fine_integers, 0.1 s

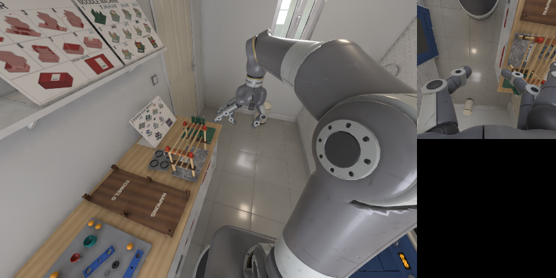R 530 138 541, 0 0 -100, 0 100 0, 64, tips 0 -44 176, 30 125 157, 0 42 178, -30 125 157. Base. Head 14 46. Camera 22 176 936, 67 17 -72, 24 -97 0
53031,13791,54087,-3,-31376,1,6352,0,-4445,17618,3034,12497,15654,0,4237,17791,-3034,12498,15654,0,0,0,2436,8030

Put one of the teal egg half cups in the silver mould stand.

52737,13798,54211,3,-31414,-4,6383,0,-4456,17625,3034,12581,15616,0,4274,17796,-3034,12581,15616,460,0,21,2437,8032
